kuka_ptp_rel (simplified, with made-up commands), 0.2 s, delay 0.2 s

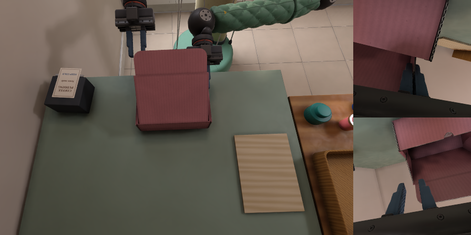R joints 3 1 -15 114 13 -49 -10, 756 -31 163, 84 39 -37, -41 91 2, 26. L joints 13 26 -44 108 -45 -76 79, 748 195 105, 87 43 -24, -45 89 -3, 2. Torso joints 901. Base. Camera 1041 233 624, -29 -15 -95, -40 92 -2

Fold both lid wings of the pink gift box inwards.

R: PTP_REL {A1 5.23, A2 -2.65, A3 -2.24, A4 -0.06, A5 -4.08, A6 -13.80, A7 2.52}
R: GRIP(70.4)
L: GRIP(0.0)
